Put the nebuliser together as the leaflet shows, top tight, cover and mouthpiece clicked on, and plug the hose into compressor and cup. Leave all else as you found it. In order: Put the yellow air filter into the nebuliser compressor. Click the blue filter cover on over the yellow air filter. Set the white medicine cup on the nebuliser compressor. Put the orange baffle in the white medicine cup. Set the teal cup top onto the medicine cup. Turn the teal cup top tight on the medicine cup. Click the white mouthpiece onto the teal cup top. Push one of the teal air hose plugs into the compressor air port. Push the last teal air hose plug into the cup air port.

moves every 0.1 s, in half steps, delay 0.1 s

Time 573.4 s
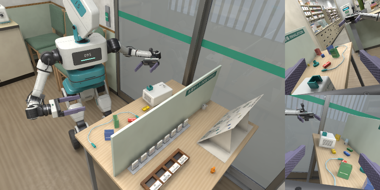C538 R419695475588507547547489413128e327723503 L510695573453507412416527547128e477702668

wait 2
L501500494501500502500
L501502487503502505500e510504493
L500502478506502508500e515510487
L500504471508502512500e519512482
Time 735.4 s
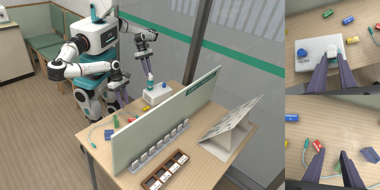C538 R483700476525595479437500422035e406624447 L522689551530586460420500441023e529652646

L500534507509500506500
L500538507
L498542508512498507500
L498546508
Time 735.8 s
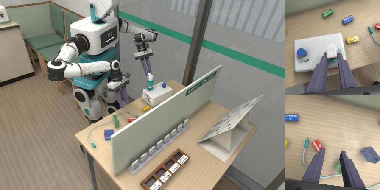C538 R483700476525594479437500422035e406624447 L522690551530586459419500441023e528652646

L500544507513500508500
L499548510
L503502498500500500500
L503502498
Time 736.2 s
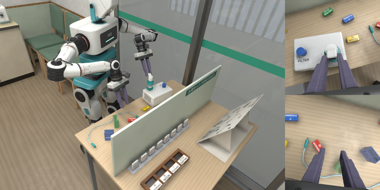C538 R483700476526594479437500422035e406624447 L522691552530587460420500441023e528652646

hold
hold
hold
hold
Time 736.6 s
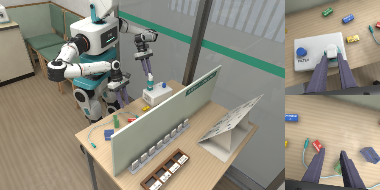C538 R483700476525595479437500423035e406624447 L522691552530587460419500441023e529652646

L500500500
R500502500
hold
hold
L502500499500500500519
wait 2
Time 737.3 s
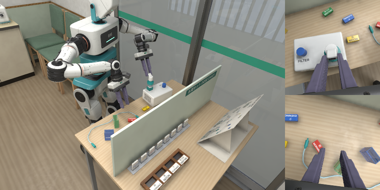C538 R483700476525595480437500423035e406624447 L522691552530587460420500441023e529652646

hold
hold
hold
R498502497 L497498502
R483508485500502500500 L487486506
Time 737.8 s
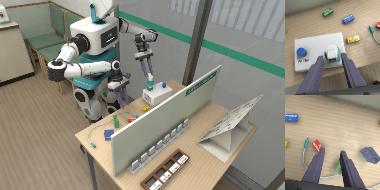C538 R483701476525595480437500423035e406624447 L522691551530587460420500441042e529652646

R464518471 L472476511500498500497
R446528454500504500500 L442492514501496502500
R431534442500506500503 L419520512503496501500
R425538437500506500500 L417544495503494501500
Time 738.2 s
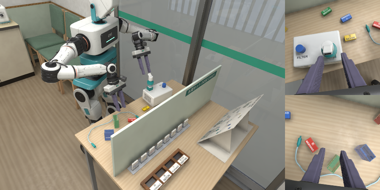C538 R477704470525595479435500424035e395627448 L515688554530587461420500440042e529652643

R422540436500506500504 L426556472504494502500e498514420
R422542436500506500500 L448562446502494503495e492510415
R422540436500506500500 L469560424502494503492
R422540436500506500500 L482558414502494503500
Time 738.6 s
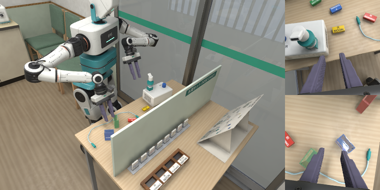C538 R462712458524595478432500426039e373631454 L501697550531588463423501437034e528656627

R422540436500506500504e432506545 L490554408502494503500
R426540439498506501500e443508540 L496552407502494503500
R432536444498506501500e457502533 L499550407501496502496
R446528459 L503548407501496502500
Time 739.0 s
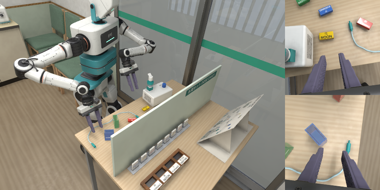C538 R443721442523595477429500430043e357632463 L497711528531590468427501432031e521662610

R464518474500502500500 L508546406499496503500
R483508485500502500500 L507546409499496503500
L507540416499496503500
L506530436
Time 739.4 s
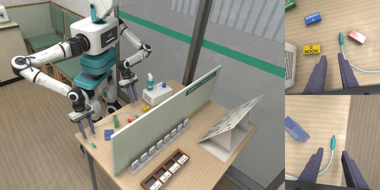C538 R435726436522595477427500431043e353631467 L498722509531590470429501429027e513664595

L506520458498498501497
R501500502 L503510479
hold
hold
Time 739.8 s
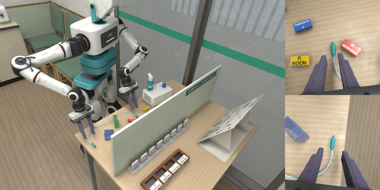C538 R435726435522595477427500431043e353631467 L499726499531591471431500428024e507664588

hold
hold
hold
R504518495500498500496 L506516494500502500500
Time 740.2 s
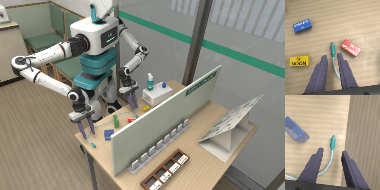C538 R435726436522595477427500431043e353631467 L499726498530591470430500428024e507664588

R508536490500498500492 L511534491500504500500
R511544488500498500500 L511542488
R511542488 L511542488500502500500
R508536490500498500500 L512534490500502500500
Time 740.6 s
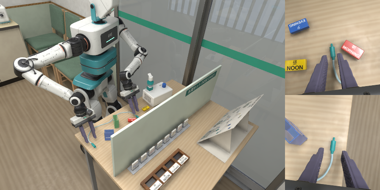C538 R437733434523595477428500430035e357631463 L501733496530591470429500429024e506666588

R506528494 L509526492
R506524494 L507524493
R506522494 L507522493
R505514497 L504514495
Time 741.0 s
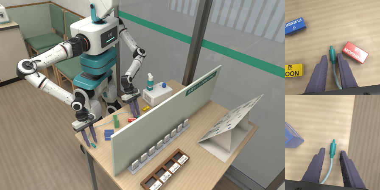C538 R438740432523595477429500430035e362631459 L503740495530591470429500430024e503668587

L502504499
hold
R500500500
R500500500499500498464 L500500500500500500476
hold
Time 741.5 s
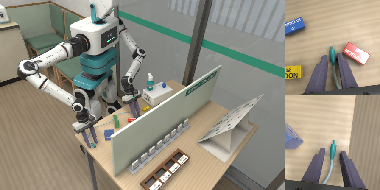C538 R438741432523595477429500430035e364631458 L503741494530591470429500430024e503668586

hold
hold
hold
hold
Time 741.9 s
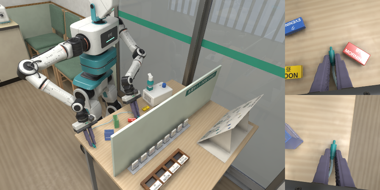C538 R438741432523594477429500430012e364631458 L503741494530591470429500430012e503668586

R500496500 L500496500
R498480504 L497480502
R494462509501500502500 L494462506
R485448522503500505500 L489452519
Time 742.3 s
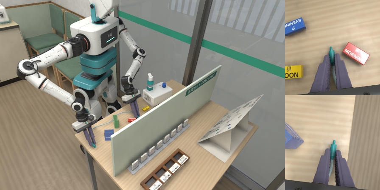C538 R438739432523594477429500430011e362631459 L503739494529591470428500430012e503667586

R480442535506500506500 L482448531
R478436550509500506500 L477446541
R481434563511500509500 L475446550
R498436570510500512500 L478452558
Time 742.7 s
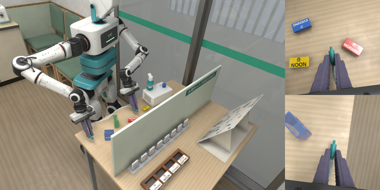C538 R434726439520596480429501430011e354630466 L499728500530590469428500430012e509665590

R517440573513500513500 L482456564503502501500
R533446572512500511500 L487460568503504501500
R546454573511498509500 L493464569
R555460572507498507500 L501472574501502502500
